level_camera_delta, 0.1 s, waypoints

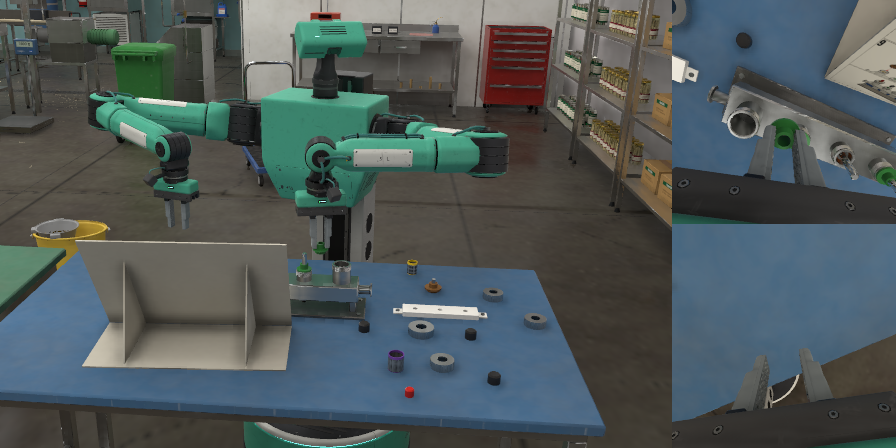R -409 662 1793, 0 100 0, -93 1 36, 33. L -25 607 1532, 1 100 0, -99 0 -16, 19. Base. Camera 1634, 1 34 94, 100 -2 0

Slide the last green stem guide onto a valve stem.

R500500500501500501500 L388500542500500501488 B501500500
